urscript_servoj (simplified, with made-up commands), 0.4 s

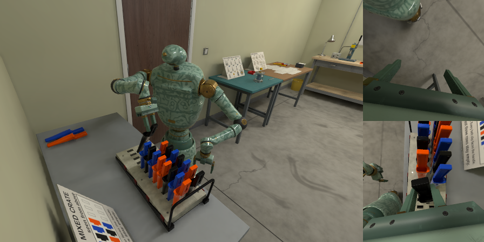R joints 105 6 -74 76 -126 95 -37, 584 83 1016, 23 38 -89, 96 -24 14, 35. L joints 9 55 -32 116 70 -94 68, 339 327 627, 0 0 -100, 0 100 0, 110. Torso joints 228. Base. Camera 1264 505 1515, -81 -31 -49, -39 92 6
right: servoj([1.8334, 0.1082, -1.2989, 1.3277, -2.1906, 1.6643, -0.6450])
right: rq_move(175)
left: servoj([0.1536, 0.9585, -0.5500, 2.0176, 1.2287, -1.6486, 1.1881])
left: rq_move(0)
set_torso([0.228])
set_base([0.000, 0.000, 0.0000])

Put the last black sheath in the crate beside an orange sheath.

right: servoj([1.7370, 0.0557, -1.1948, 1.2996, -2.2526, 1.5198, -0.3730])
right: rq_move(197)
set_base([0.000, 0.000, 0.0001])
